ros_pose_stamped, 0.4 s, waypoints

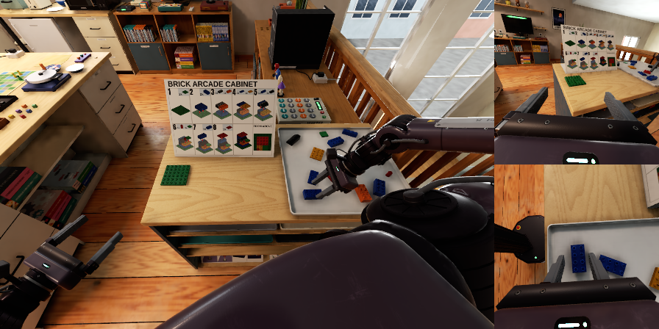R 288 -420 60, 22 40 -89, 88 -48 0, 46. L 462 198 130, 60 -77 -19, -79 -61 0, 110. Base. Head -31 51. Camera 118 -39 611, 54 -32 -78, -51 -86 0
right_pose: {position: {x: 0.2876, y: -0.4197, z: 0.0603}, orientation: {x: -0.836, y: -0.498, z: -0.200, w: 0.118}}
right_gripper: {position: 0.0463}
left_pose: {position: {x: 0.4618, y: 0.1984, z: 0.1296}, orientation: {x: 0.693, y: -0.339, z: 0.572, w: 0.279}}
left_gripper: {position: 0.1100}
base: {forward: 0.0000, left: 0.0000, turn_left: 0.000}
head: {pan: -0.534, tilt: 0.892}

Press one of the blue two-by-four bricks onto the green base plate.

right_pose: {position: {x: 0.2882, y: -0.4193, z: 0.0551}, orientation: {x: -0.836, y: -0.498, z: -0.200, w: 0.118}}
left_pose: {position: {x: 0.4615, y: 0.1985, z: 0.1298}, orientation: {x: 0.693, y: -0.339, z: 0.572, w: 0.280}}
head: {pan: -0.532, tilt: 0.892}
